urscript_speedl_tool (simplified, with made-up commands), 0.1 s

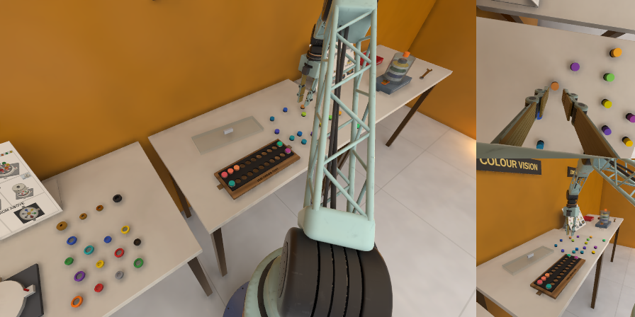R 372 722 1062, -1 100 -2, 58 -1 -81, 38. Camera 1645, 0 76 65, 100 0 0

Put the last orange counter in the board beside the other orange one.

speedl(in_tool([0.022, -0.006, 0.028, 0.00, 0.00, 0.00]), a=5)
rq_move(200)
